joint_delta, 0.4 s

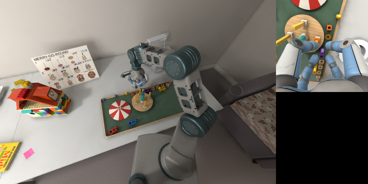R joints 22 -70 33 86 1 63 55, 509 249 907, -2 -3 -100, 99 -16 -1, 32, tips 0 -25 158, 25 0 158, 0 26 158, -26 0 157. Torso joints 565. Base. Head 8 55. Camera 11 173 1526, 57 8 -82, 14 -99 0

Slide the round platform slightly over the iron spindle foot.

R416529606400541563263485t500509500i493500500m500492500r507500500 B500500500
